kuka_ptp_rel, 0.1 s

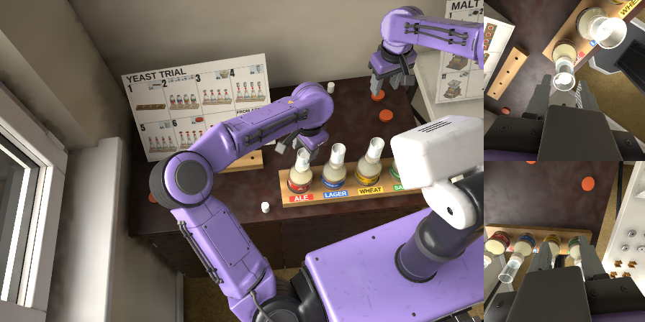R joints 158 3 7 101 12 -67 27, 503 -220 283, 1 0 -100, 0 -100 0, 43. L joints 129 20 61 108 -35 -84 22, 426 34 245, 4 4 -100, -96 -26 -5, 40. Torso joints 745. Base. Camera -49 258 1193, 47 -6 -88, -33 -94 -11

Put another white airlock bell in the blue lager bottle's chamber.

R: PTP_REL {A1 -2.70, A2 -0.06, A3 0.21, A4 -2.07, A5 -0.93, A6 1.90, A7 -1.24}
R: GRIP(39.8)
L: PTP_REL {A1 1.19, A2 2.59, A3 0.45, A4 1.38, A5 0.92, A6 -1.70, A7 0.69}
L: GRIP(43.0)
SET_torso({t1 1.0})
